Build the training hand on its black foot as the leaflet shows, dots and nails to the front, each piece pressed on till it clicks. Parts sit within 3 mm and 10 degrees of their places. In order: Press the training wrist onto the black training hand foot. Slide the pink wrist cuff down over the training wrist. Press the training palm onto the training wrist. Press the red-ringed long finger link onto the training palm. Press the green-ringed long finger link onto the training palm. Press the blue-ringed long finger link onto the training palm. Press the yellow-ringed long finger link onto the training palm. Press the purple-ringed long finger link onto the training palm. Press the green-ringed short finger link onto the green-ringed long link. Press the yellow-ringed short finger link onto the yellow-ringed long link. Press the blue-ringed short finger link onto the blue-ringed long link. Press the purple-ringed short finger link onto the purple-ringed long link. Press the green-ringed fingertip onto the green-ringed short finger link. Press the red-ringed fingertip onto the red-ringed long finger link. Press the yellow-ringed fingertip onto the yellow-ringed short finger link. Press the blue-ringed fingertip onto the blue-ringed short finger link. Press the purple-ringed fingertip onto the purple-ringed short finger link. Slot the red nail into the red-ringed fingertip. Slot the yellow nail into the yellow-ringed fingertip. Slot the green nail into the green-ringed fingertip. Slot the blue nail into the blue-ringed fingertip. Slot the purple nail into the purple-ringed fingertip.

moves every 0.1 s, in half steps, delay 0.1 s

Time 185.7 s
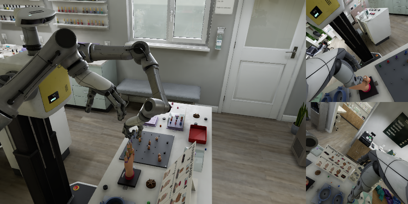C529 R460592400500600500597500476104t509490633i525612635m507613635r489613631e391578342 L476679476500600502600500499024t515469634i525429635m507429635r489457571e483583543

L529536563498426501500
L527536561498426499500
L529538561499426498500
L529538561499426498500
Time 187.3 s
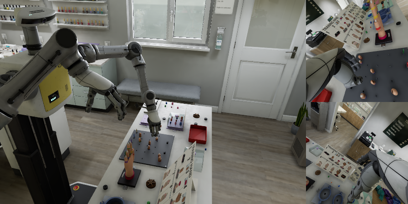C529 R460592401500600500597500476104t509490633i525612635m507613635r489613631e391578342 L502710524499600500449499586024t515469634i525429635m507429635r489457571e462601604

L525536555501430498500
L524530550501438498500
L515520533501456498500
L506512515501478498500
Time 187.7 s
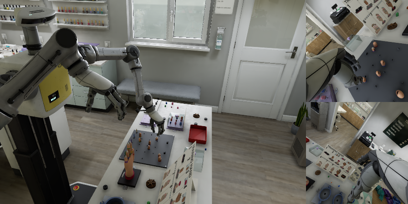C529 R460592401500600500597500476104t509490633i525612635m507613635r489613631e391578342 L507716534499600500418499557024t515469634i525429635m507429635r489457571e459606607

L501504504501492498500
hold
hold
hold
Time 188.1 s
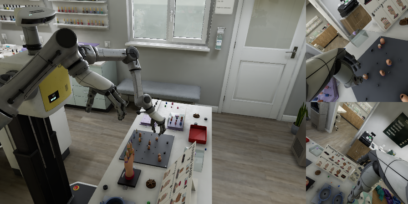C529 R460592401500600500597500476104t509490633i525612635m507613635r489613631e391578342 L508718536500600500412500548024t515469634i525429635m507429635r489457571e458608607

hold
L498498499
L499498496
hold
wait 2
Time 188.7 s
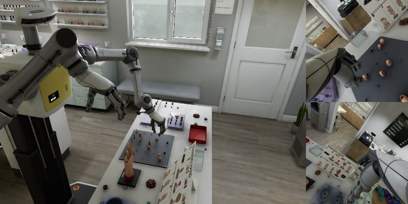C529 R460592401500600500597500476104t509490633i525612635m507613635r489613631e391578342 L508718536500600500413500548024t515469634i525429635m507429635r489457571e458608607

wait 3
L496500499
L494504500
L491518498
L492530500e500530492
L494540500e501536487
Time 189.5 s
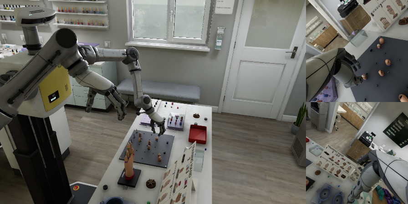C529 R460592401500600500597500476104t509490633i525612635m507613635r489613631e391578342 L508720535500600500412500548024t515469634i525429635m507429635r489457571e458610607

L498542501e499538488
L498534501e499534488
L496526501e498526492
L498514499e498516494
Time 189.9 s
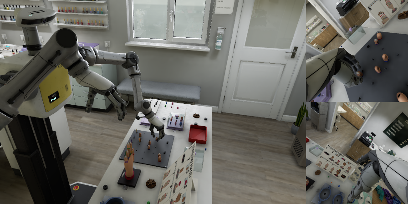C529 R460592401500600500597500476104t509490633i525612635m507613635r489613631e391579342 L507728535500600500412500548024t515469634i525429635m507429635r489457571e458617605

Le499512496
hold
hold
hold
